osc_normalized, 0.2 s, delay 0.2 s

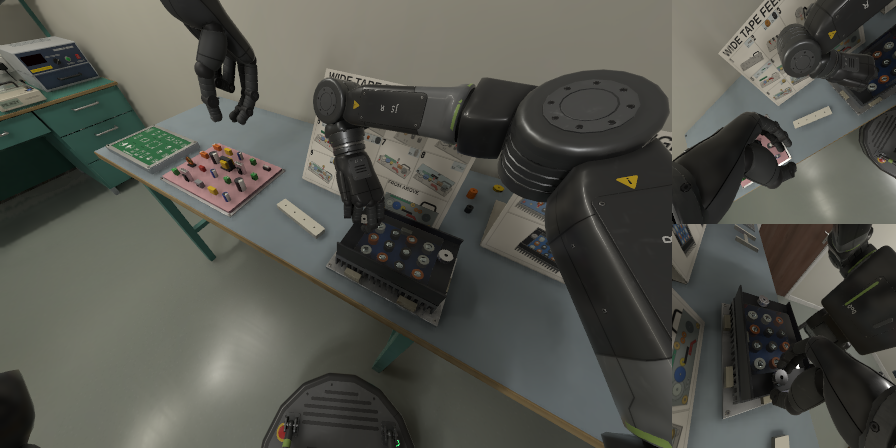R 468 -25 96, -1 1 -100, -90 -43 0, 31, tips 15 23 124, 24 70 125, 6 70 125, -10 40 66, -22 40 59. L 485 198 302, -36 23 -91, -82 40 42, 23, tips 15 -28 124, 23 -66 125, 7 -66 126, -10 -41 66, -21 -40 59. Base. Head 4 42. Camera 149 8 455, 64 5 -77, 7 -100 -1

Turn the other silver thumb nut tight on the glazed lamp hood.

[-0.005, 0.002, 0.001, 0.008, 0.002, 0.613, 0.35, 0.000, 0.000, 0.000, 0.000, 0.000, 0.000, 0.000, 0.000, 0.000, 0.000, 0.000, 0.000, 0.000, 0.000, 0.000, 0.000, 0.000, 0.000, 0.000, 0.000, 0.000, 0.52, 0.000, 0.000, 0.000, 0.000, 0.000, 0.000, 0.000, 0.000, 0.000, 0.000, 0.000, 0.000, 0.000, 0.000, 0.000, 0.000, 0.000, 0.000, 0.000, 0.000]
